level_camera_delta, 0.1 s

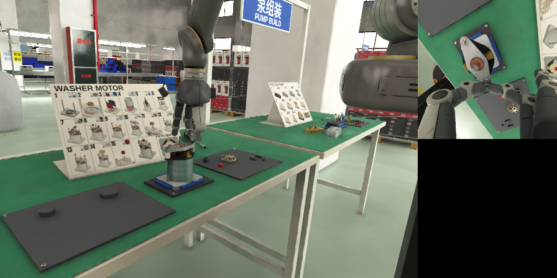R -39 206 818, 0 100 0, -33 0 94, 3, tips 0 -15 158, 30 104 172, 0 11 160, -30 107 170. Base. Camera 328, 1 24 97, 100 -5 0

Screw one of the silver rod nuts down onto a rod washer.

R500500500500547500497t500505498i500496502m500493497r500495503 B500500500
